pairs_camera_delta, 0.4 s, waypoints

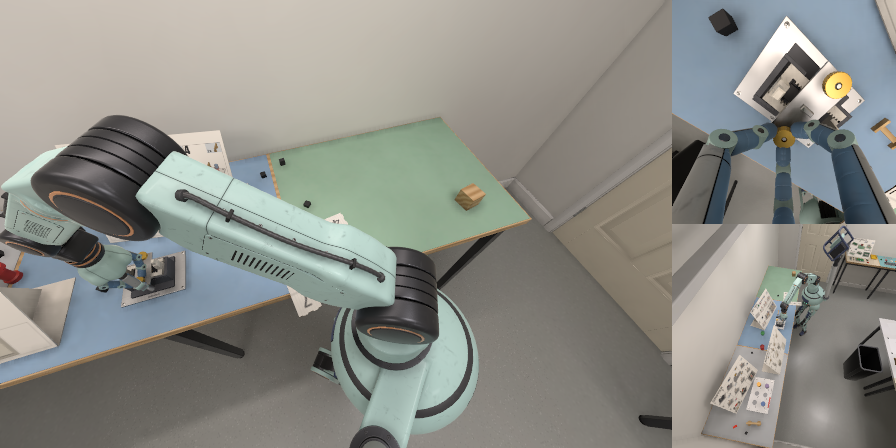R -516 148 655, 1 54 84, 88 -40 25, 19, tips 0 -18 145, 16 8 146, -16 8 146. Base. Head -63 57. Camera 708, 0 -54 -84

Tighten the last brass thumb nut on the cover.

position x=+0 y=-1 z=-2 rotation rx=-0.1 ry=+13.1 rz=+20.4 grip=-15 thumb thumb_x=+0 thumb_y=+8 thumb_z=-4 index index_x=-16 index_y=-7 index_z=-8 middle middle_x=+15 middle_y=-8 middle_z=-8 | head pan=+0.1 tilt=+0.0
